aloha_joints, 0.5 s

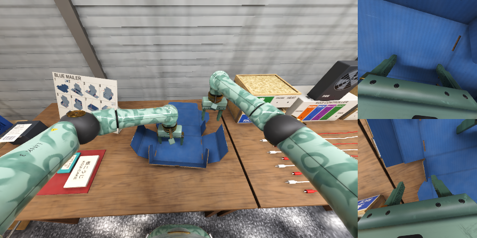R joints 75 14 -58 51 101 -123 76, 600 -170 107, -8 -1 -100, 6 100 -1, 70. L joints 80 11 -99 71 103 -87 84, 509 43 15, 0 0 -100, 7 100 0, 103. Torso joints 330. Base. Head 0 46. Camera 147 0 568, 70 0 -72, 0 -100 0
[1.397, 0.196, -1.735, 1.244, 1.792, -1.511, 1.471, 0.94, 1.301, 0.240, -1.013, 0.898, 1.769, -2.148, 1.328, 0.64, 0.330, 0.000, 0.000, 0.000, 0.001, 0.802]

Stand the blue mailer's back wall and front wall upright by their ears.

[1.377, 0.193, -1.737, 1.222, 1.778, -1.493, 1.446, 0.95, 1.313, 0.085, -1.023, 0.602, 1.648, -2.004, 1.137, 0.64, 0.330, 0.000, 0.000, 0.000, 0.001, 0.802]
